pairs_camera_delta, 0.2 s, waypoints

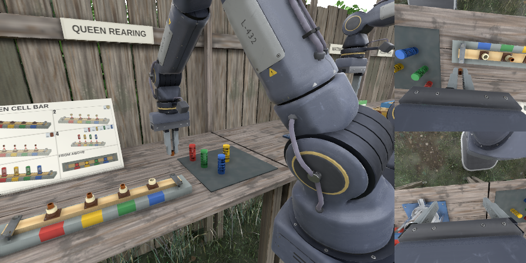R 530 -133 663, 3 96 28, -89 15 -44, 110. L -79 57 581, 3 96 28, -89 16 -44, 11. Base. Camera 339, -3 -96 -28

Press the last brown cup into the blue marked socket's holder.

R: position x=+0 y=+0 z=+0 | L: position x=-37 y=+15 z=-35 rotation rx=-0.2 ry=-0.1 rz=+0.2 grip=-5 | base forward=+0 left=+0 turn_left=+0.0
